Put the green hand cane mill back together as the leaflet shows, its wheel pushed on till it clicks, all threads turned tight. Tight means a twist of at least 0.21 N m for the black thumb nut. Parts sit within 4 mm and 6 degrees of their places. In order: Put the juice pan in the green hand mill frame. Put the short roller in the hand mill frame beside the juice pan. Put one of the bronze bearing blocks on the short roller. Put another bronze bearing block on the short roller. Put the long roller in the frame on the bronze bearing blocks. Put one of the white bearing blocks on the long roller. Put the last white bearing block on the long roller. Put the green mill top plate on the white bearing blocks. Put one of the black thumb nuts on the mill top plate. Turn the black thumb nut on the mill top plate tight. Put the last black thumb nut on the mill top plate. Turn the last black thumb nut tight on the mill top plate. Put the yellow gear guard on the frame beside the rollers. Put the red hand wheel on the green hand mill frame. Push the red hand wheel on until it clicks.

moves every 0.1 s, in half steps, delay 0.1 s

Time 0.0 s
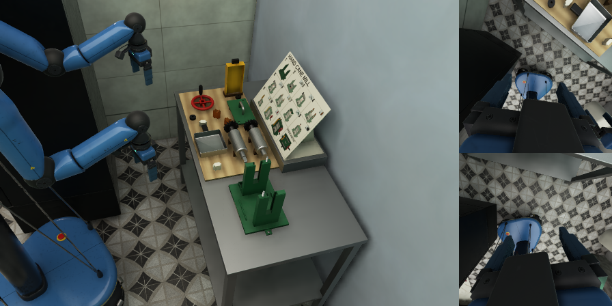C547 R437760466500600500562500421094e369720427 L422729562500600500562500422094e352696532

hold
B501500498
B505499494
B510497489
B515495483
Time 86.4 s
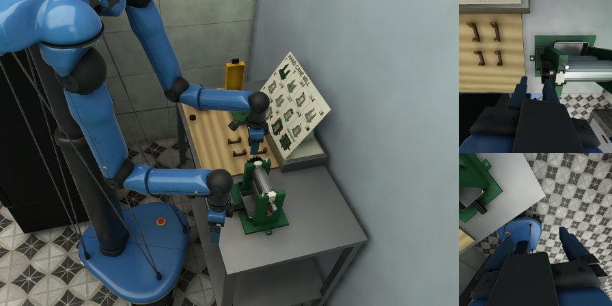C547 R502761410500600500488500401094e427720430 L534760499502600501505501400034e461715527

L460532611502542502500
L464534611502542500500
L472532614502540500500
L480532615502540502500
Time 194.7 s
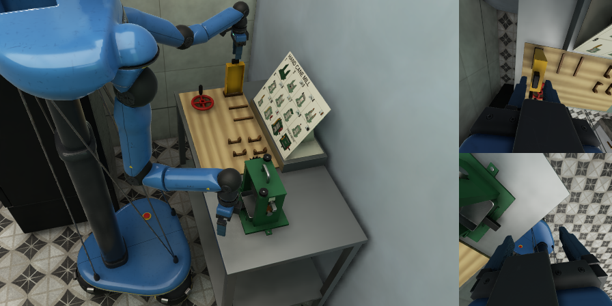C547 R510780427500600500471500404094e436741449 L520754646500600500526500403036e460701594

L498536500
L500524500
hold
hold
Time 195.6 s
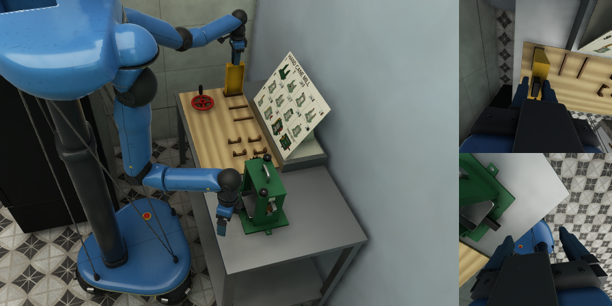C547 R510780427500600500471500404094e436741449 L519762645500600500526500403022e459703594

hold
L500496498
L500480498
L500462500
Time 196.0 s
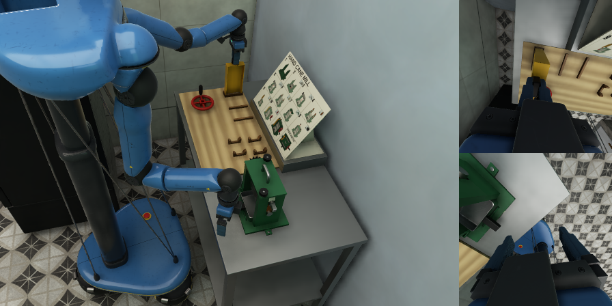C547 R510780427500600500471500404094e436741449 L519762645499600500526500404013e459703594

L500456500
L500460500
L500474500
hold
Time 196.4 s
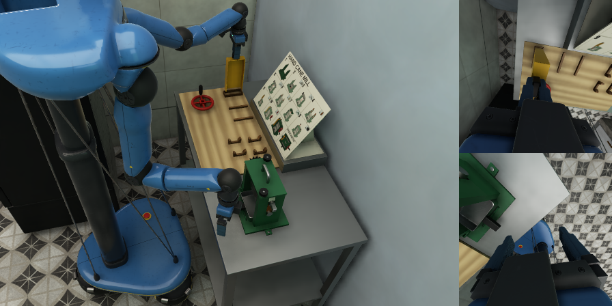C547 R510780427500600500471500404094e436741449 L519753645500600500526500403013e459702594

hold
hold
L502478478
L506462450
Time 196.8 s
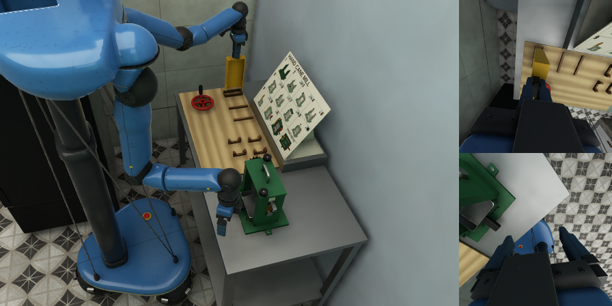C547 R510780427500600500471500404094e436741449 L519753645499600500526500404013e459702594

L511472417502500496500
L514490389505500492500
L515498377507500489500
L515498377505500486500
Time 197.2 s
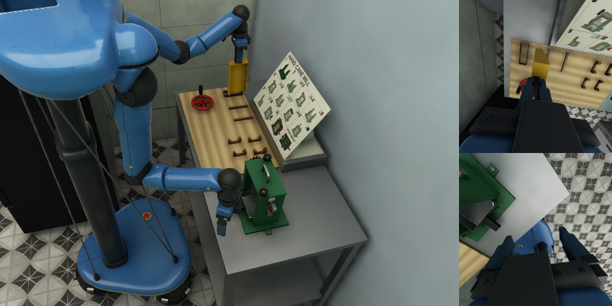C547 R510780427500600500471500404094e436741449 L522748625504600503526502404013e457712584

L517500377503500486500
L517500375503498488500
L517500375501500488500
L517500375499500490500
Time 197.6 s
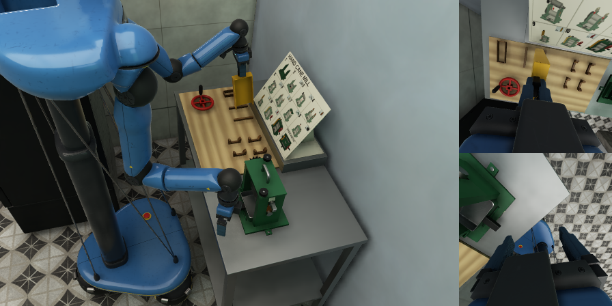C547 R510780427500600500471500404094e436741449 L526748598514599507527503404013e452723568

L515500375497500492500
L515498375495500493500
L515498375494500495500
L513498375494500497500
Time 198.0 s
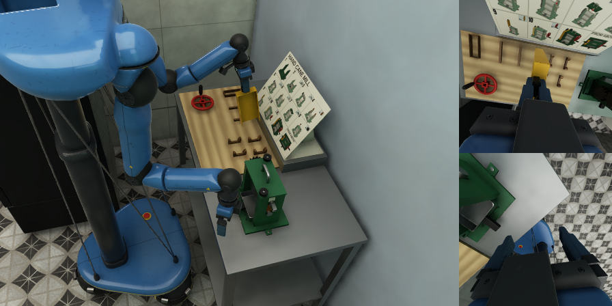C547 R510780427500600500471500404094e436741449 L529748570520598504527499404013e448728556

L513500375494502501500
L513500375494502503500
L513498375494500503500
L513498377493500505500
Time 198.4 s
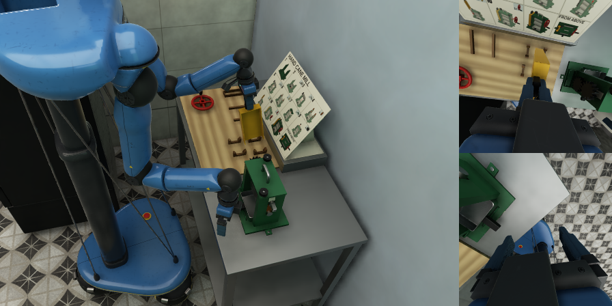C547 R510780427500600500471500404094e436741449 L532748542518598500527495404013e450728546

L511498376495500506500
L511498376497500508500
L509500378499500514500
L508506390500500518500
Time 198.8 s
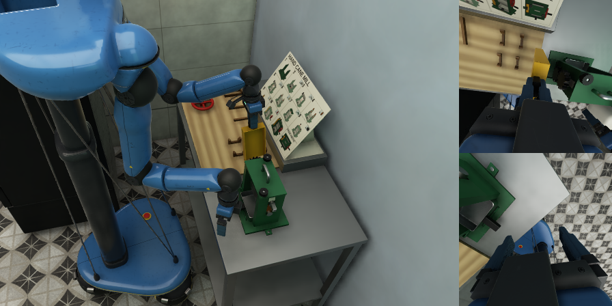C547 R510780427500600500471500404094e436741449 L535749515512599498528495404013e455723534

L505518420503500516500
L502526454503500512500
L498518482501500508500
hold
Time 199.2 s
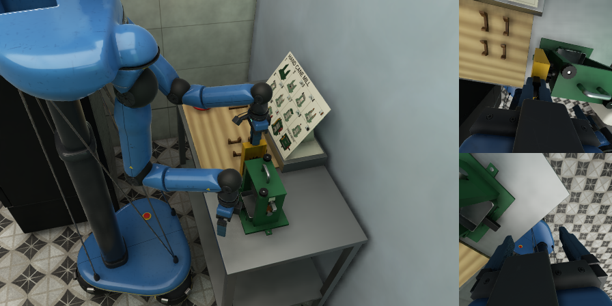C547 R510780427500600500471500404094e436741449 L536753499500600500528500404013e462716525

L500498502
hold
L500498496
L506500482
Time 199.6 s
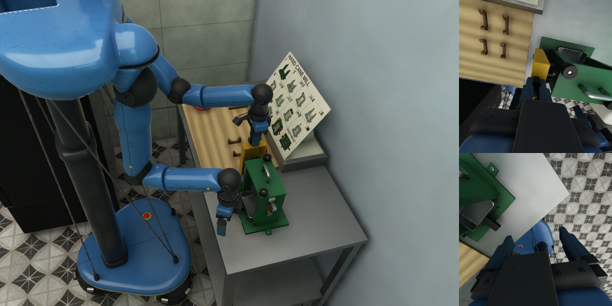C547 R510780427500600500471500404094e436741449 L535754500500600500528500404013e463715525

L509502471
L507504470
L504508476
L503510486
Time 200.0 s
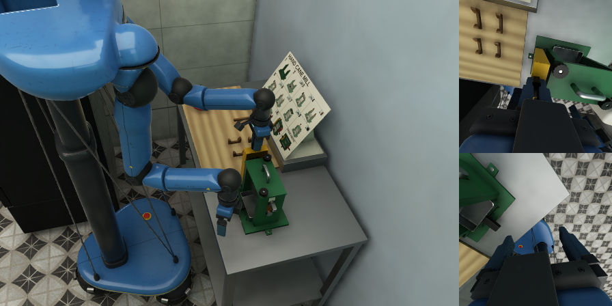C547 R510780427500600500471500404094e436741449 L537755494500600500528500404013e464713522

L500514496
L500516500500502500500
L498516500
L500518500
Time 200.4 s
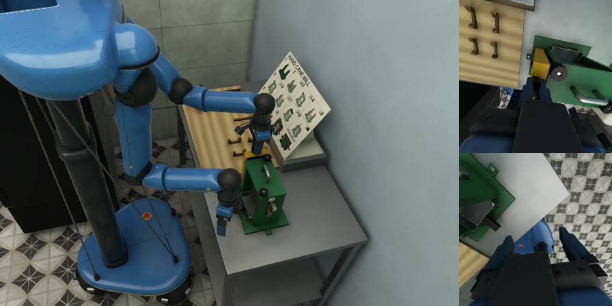C547 R510780427500600500471500404094e436741449 L537759493500600500527500404013e464712521

L500518500
L500510500
L500502500500500498500
hold
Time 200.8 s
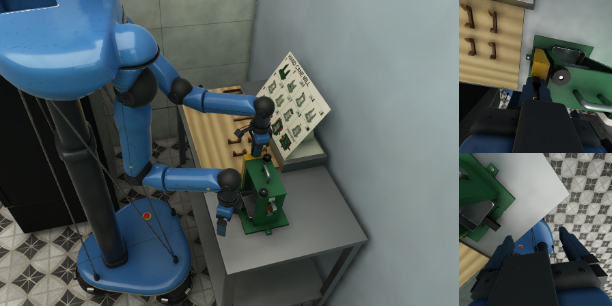C547 R510780427500600500471500404094e436741449 L537762493499600500527500404013e464713522

hold
L500500500500500500513
hold
hold
hold
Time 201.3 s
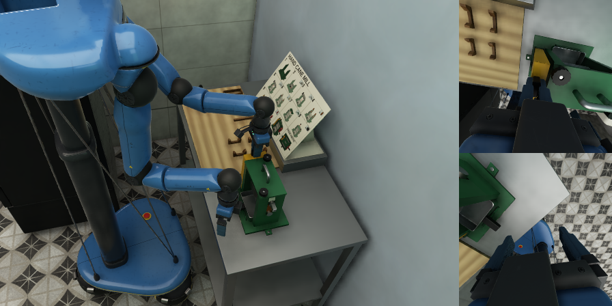C547 R510780427500600500471500404094e436741449 L537762493499600500527500404013e464713522

hold
hold
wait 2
L500470500
R500496502500502500460 L498442502500500498500
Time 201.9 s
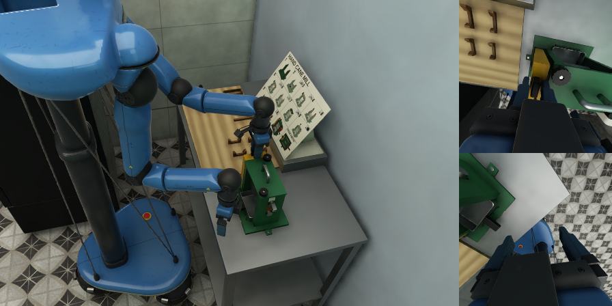C547 R510780427500600500471500404094e436741449 L537762493500600500527500404026e464713522

R505474514498506496460 L488426505497502488500
R513452531499516492460 L469430511494508479500
R525444562501536486460 L440470525494520479500
R534442591506552480471 L415518535498530482500
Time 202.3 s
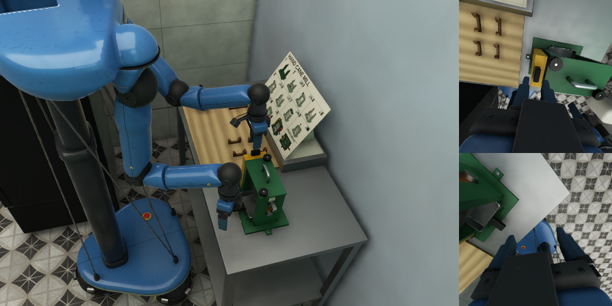C547 R512775430503600499465500406077e436741449 L534748494508600497524495403026e460717523

R539444606510558477500 L404544540501532488500
R541444608516560477500 L404550540502532496500
R543446608524560482500 L404554540506530503500
R543446608527558484500 L402554539508530503500
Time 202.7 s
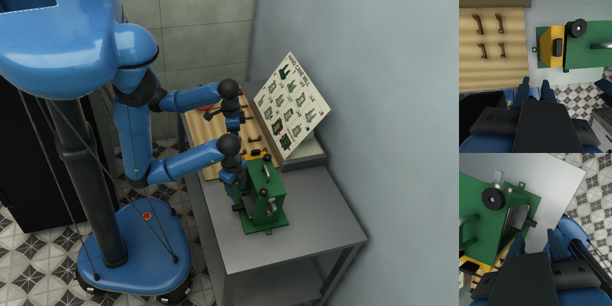C547 R519762452519598501431514429048e438741446 L515754502517598494501493400026e439733531

R542446610531558489500 L402554539508530505500
R540446612533558491500 L402554539507530509500
R538454612534560497500 L406554540507532511500
R537464608534560503500 L417554535509530513500
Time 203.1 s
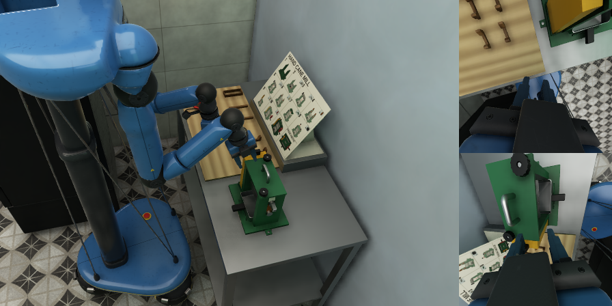C547 R529750476531595510410532471048e450741448 L493766510512599496478498402026e418740540

R533478599531560509500 L440552525509518515500
R530494589529560517500 L467544513507506515500
R527512579522562522500 L488526505503500510500
R524528572514560527500
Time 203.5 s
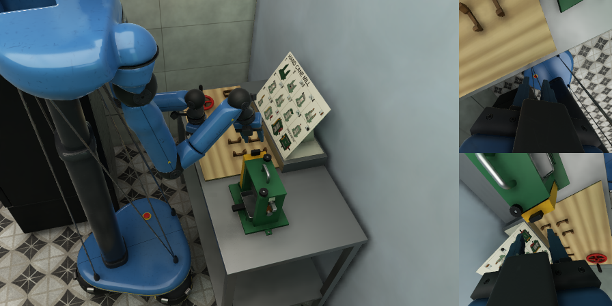C547 R535745498531593517406527521048e462739457 L480777516502600500464501407026e407741544

R520554568502542528500
R516578564494522526500
R514600551490510521500
R511614537491502515500
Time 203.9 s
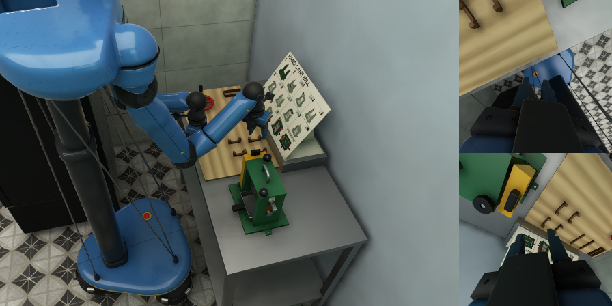C547 R540757514516598511415508552048e472735466 L479778516500600500465500406026e407741544

R506620523493500513500
R501614510493500511500
R498592502491498511500
R498566498493498511500
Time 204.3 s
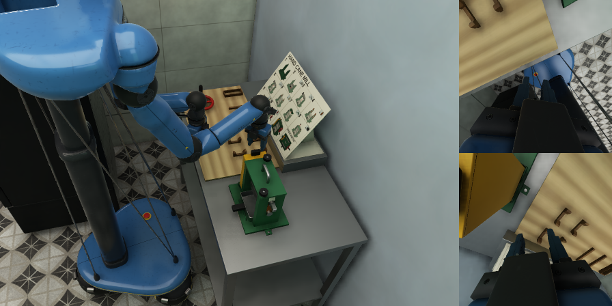C547 R541782520505600504415502553048e475733470 L479778516500600500465500406026e407741544

R498534498495500506500
hold
hold
R498500498
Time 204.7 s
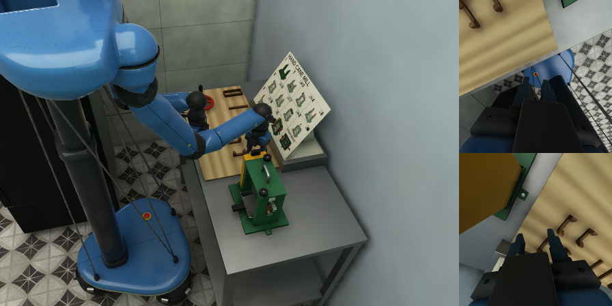C547 R541791520500600500415500553048e477732471 L479778516500600500465500406026e407741544

hold
hold
B500500503
B499500510
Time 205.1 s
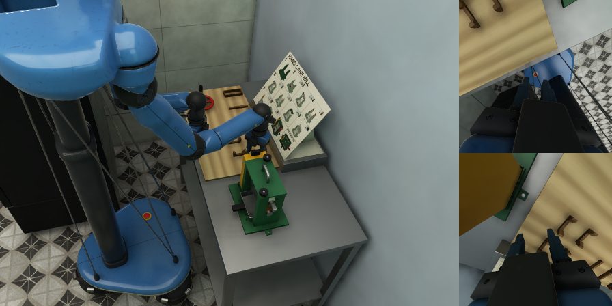C547 R541791519500600500415500553048e477732471 L479778516500600500465500406026e407741544

B499501521
B498501533
B497501543
B497502552
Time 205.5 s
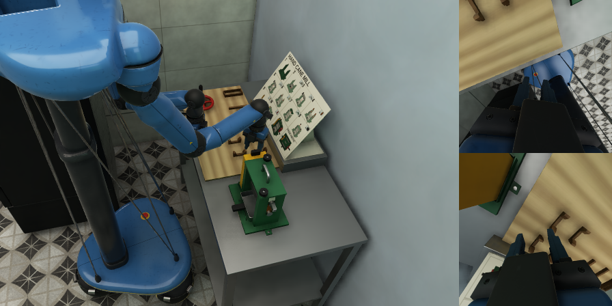C547 R538791528500600500412500547048e478732476 L477778521500600500471500404026e403741544

B497502560
B496502567
B495502572
B495502575
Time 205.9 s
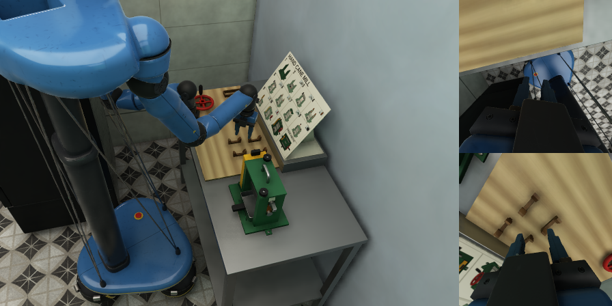C547 R527791551500600500405500530048e477732489 L468778534500600500488500401026e392741543

B495502577
B495502576
B496502574
B496502571
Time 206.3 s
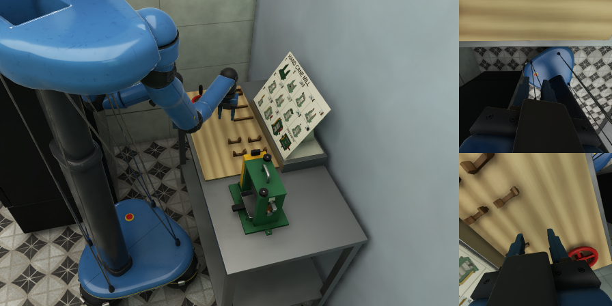C547 R507791578500600500400500507048e472732506 L453778547500600500512500401026e377741538

B496502566
B496502558
B497502549
B498501540
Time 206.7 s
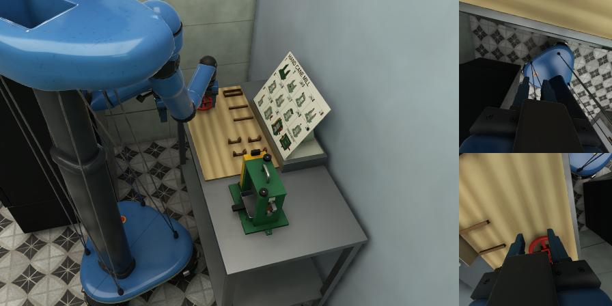C547 R485791597500600500401500487048e465732519 L439778556500600500531500405026e366741531

B498501530
B499501519
hold
hold
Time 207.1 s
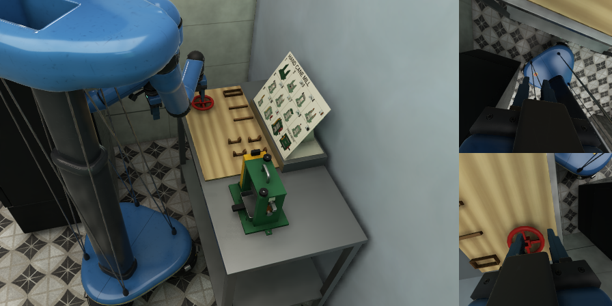C547 R473791604500600500403500478048e461732525 L431778558500600500540500409026e361741527

hold
hold
hold
hold
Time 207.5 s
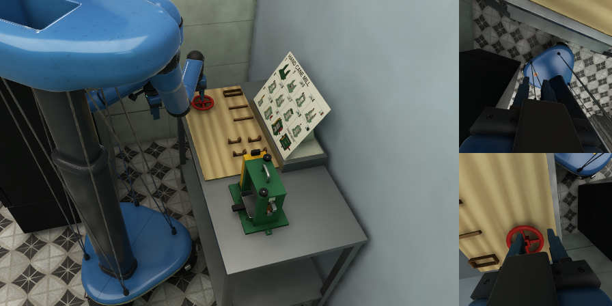C547 R473791604500600500403500478048e461732525 L431778559500600500541500409026e361741527

R508506519
R519516540
R527520555
R529522561500498500500
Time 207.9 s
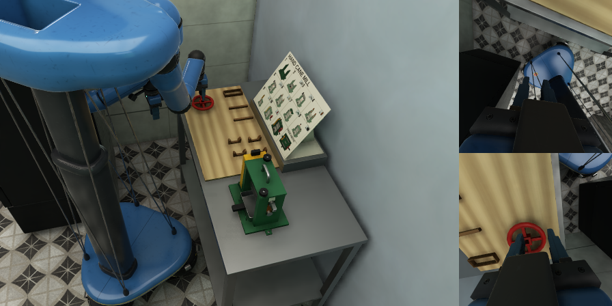C547 R475793608500600500403500478048e462729529 L431778558500600500540500409026e361741527

R523518552
R517512536
R509506517
hold
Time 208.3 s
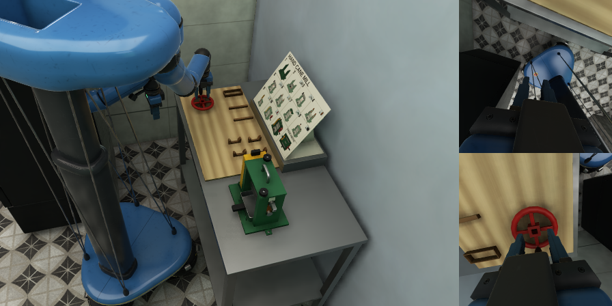C547 R480797619500600499403500477048e466719543 L431778559500600500540500409026e361741527

R500498500
hold
R500504500
R500518500
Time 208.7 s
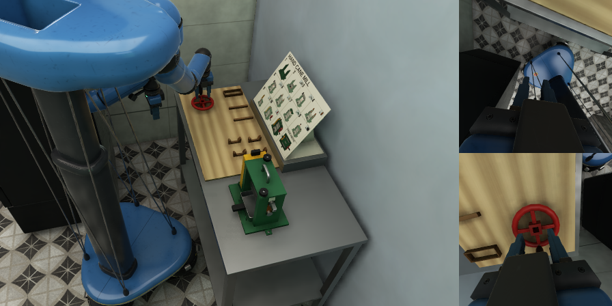C547 R480797620500600500403500477048e466719544 L431778558500600500540500409026e361741527

R500532500
R500538500
R500532500
R500518498
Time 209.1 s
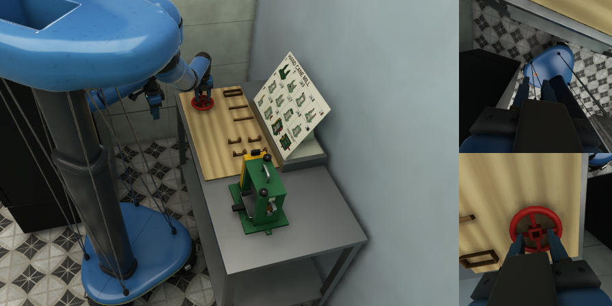C547 R480803620500600500403500477048e467716546 L431778559500600500540500409026e361741527

hold
hold
R500502500500500500460
R500502500500500500460
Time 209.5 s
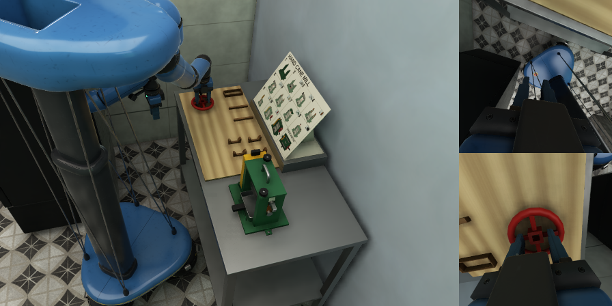C547 R480805620500600500403500477048e467715547 L431778559500600500540500409026e361741527

R500502500500500500460
hold
R500502500500500500466
R500502498
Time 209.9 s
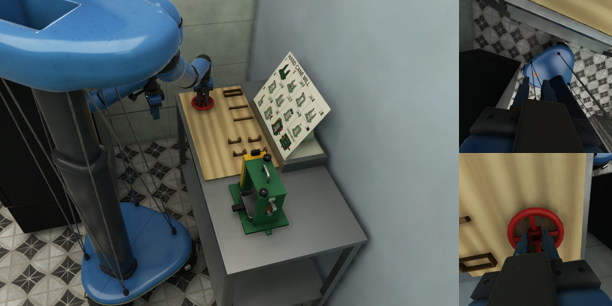C547 R480805620500600500403500477028e467714548 L431778558500600500540500409026e361741527

R500498498
R500484500
R500466502
R500458500
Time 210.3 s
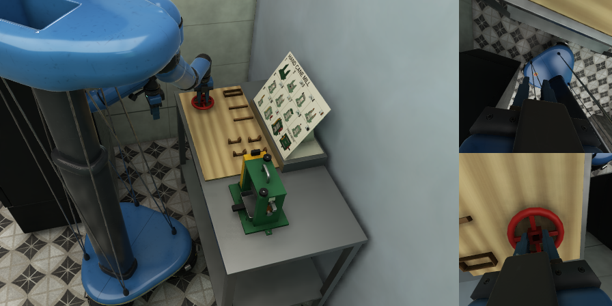C547 R481803620500600500403500477028e467716546 L431778559500600500540500409026e361741527

R500462498
R500476500
hold
hold
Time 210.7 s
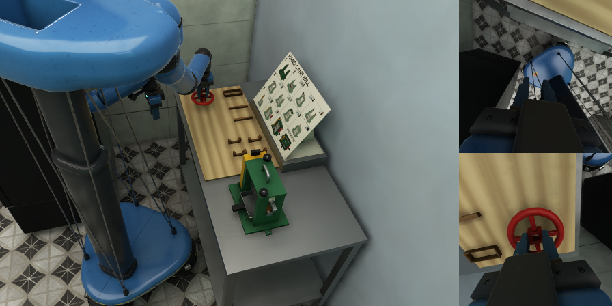C547 R480797619500600500403500477028e466719543 L431778559500600500540500409026e361741527

hold
hold
hold
R493496489504484504500
R484494478507468511500
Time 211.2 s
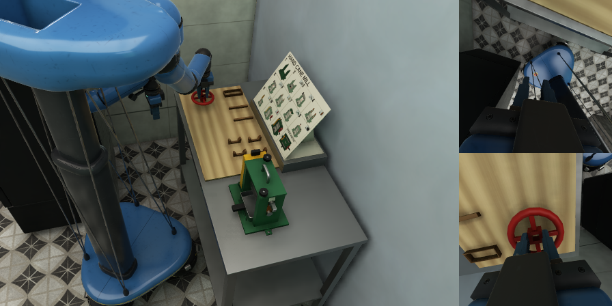C547 R481797620500600500403500477028e466719543 L431778559500600500540500409026e361741527

R477492468513456515500
R471490461515446517500
R470490457517442516500
R469490459521442516500
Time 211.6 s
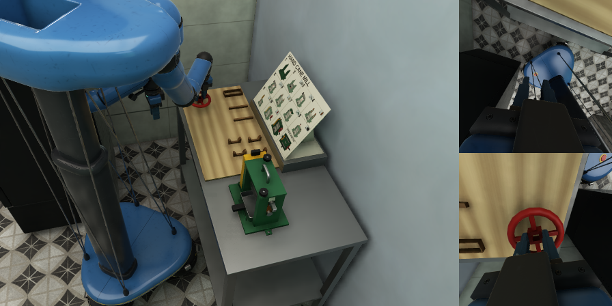C547 R476796613489599507416494446028e466727532 L431778559500600500540500409026e361741527

R469490459523442514500
R469490459525442512500
R469490459527444512500
R469488459529444511500
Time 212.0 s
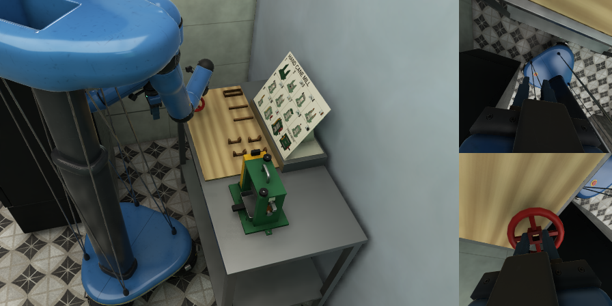C547 R469794604474595515448499415028e464734518 L431778559500600500540500409026e361741527

R469488459531446509500
R469488459533446509500
R469488459537448507500
R471488459538450505500
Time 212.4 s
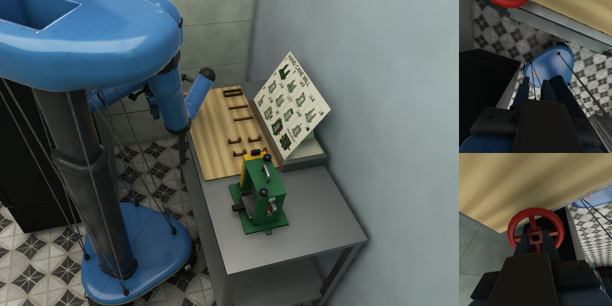C547 R462791595459588523487519403028e462739505 L431778559500600500540500409026e361741527

R472488457540450506500
R470486457542452504500
R469488459544454502500
R469488459546454502500
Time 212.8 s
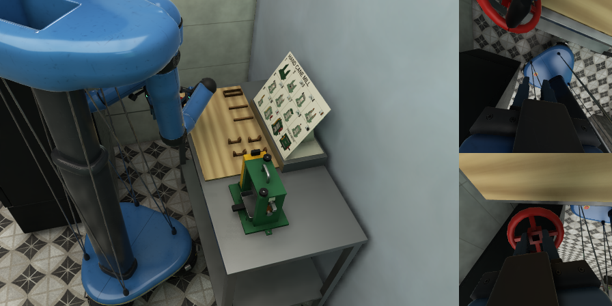C547 R456789586446578531521548415028e459741493 L431778559500600500540500409026e361741527

R472486457548456500500
R472486457550460500500
R471486459550462498500
R471486459553464497500
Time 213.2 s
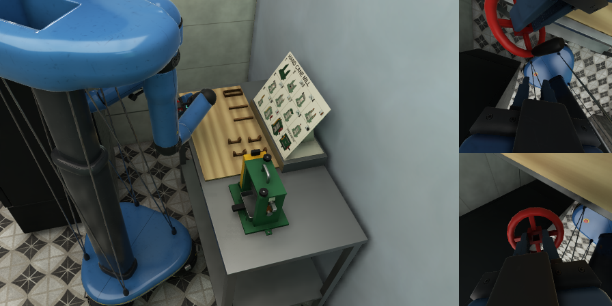C547 R449786577434565537544574449028e454741483 L431778559500600500540500409026e361741527

R472486457554466497500
R472486457554466497500
R473486459555470495500
R470488457551472496500
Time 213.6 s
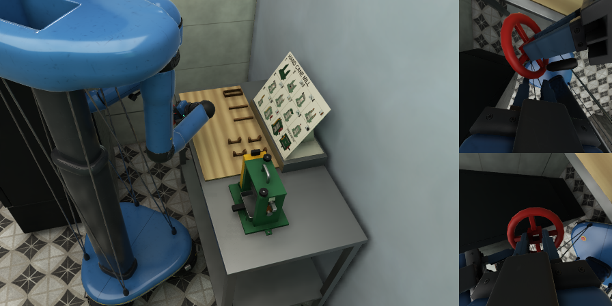C547 R444783568426551543554584495028e449741473 L430778558499600500540500409026e360741527

R469490459540474498500
R473494463528476498500
R476496474516482501500
hold
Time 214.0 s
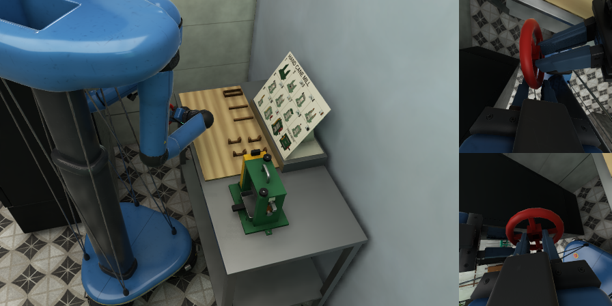C547 R440781562422539548556578528028e445739468 L430778557499600499541499409028e360741527

hold
L506500505502500498497
hold
L504500504502500498509 B497495491
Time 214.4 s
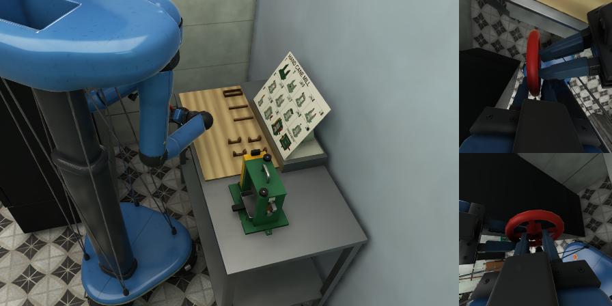C547 R439780561420538547555577532028e445739468 L430778558499600499540500409027e360741527

B491488476
L508498501 B485480460
B480474448
B477469438
